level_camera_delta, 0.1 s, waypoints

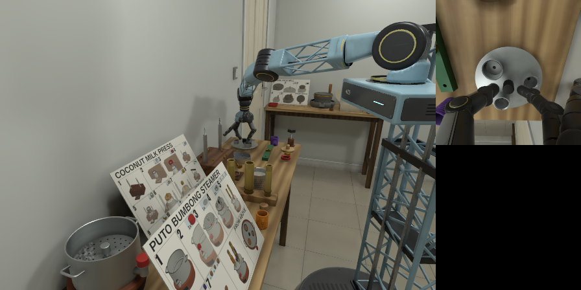R 166 539 1662, 2 100 3, -92 1 40, 36, tips 0 -31 176, 30 125 157, 0 28 178, -30 125 157. Base. Camera 605, 0 34 94, 100 1 0

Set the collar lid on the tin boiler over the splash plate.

R499506500500501501499t500500500i500500500m500500500r500501499 B500500500
